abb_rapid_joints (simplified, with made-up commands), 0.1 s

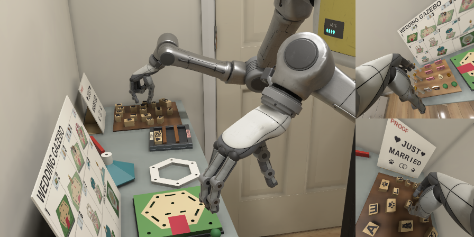R joints -5 29 29 104 17 -76 21, 423 -675 68, 0 1 -100, 74 -67 -1, 17, tips 15 27 134, 16 75 135, 6 47 80, -11 43 71. L joints 30 44 -39 134 25 -99 62, 552 199 218, 0 0 -100, -100 0 0, 104, tips 9 10 133, 25 -112 135, 6 -113 135, -11 -113 131. Torso joints 812. Base. Camera 866 688 596, -36 -84 -39, -91 41 -5
T_ROB_R: MoveAbsJ [-5.4,28.6,28.5,103.8,16.8,-76.2,21.5], v10, fine, tool0;
T_ROB_R: g_MoveTo 17.4;
T_ROB_R: Set_thumb [14.8,27.4,134.0];
T_ROB_R: Set_index [16.2,74.9,135.1];
T_ROB_R: Set_middle [6.5,47.0,79.9];
T_ROB_R: Set_ring [-10.7,43.4,71.2];
T_ROB_L: MoveAbsJ [30.0,44.1,-38.9,134.4,24.8,-99.0,62.4], v10, fine, tool0;
T_ROB_L: g_MoveTo 103.7;
T_ROB_L: Set_thumb [8.8,9.9,133.1];
T_ROB_L: Set_index [24.9,-112.4,134.9];
T_ROB_L: Set_middle [6.5,-112.6,135.3];
T_ROB_L: Set_ring [-11.3,-113.2,131.3];
Set_torso [811.5];
Set_base [0.0,0.0,0.0];

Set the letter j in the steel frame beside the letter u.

T_ROB_R: MoveAbsJ [-5.3,28.4,28.4,101.8,15.5,-74.4,21.6], v100, fine, tool0;
T_ROB_R: g_MoveTo 17.2;
T_ROB_R: Set_thumb [14.6,27.5,134.0];
T_ROB_R: Set_index [16.0,74.3,135.0];
T_ROB_R: Set_middle [6.4,47.4,80.2];
T_ROB_R: Set_ring [-10.7,43.4,71.3];
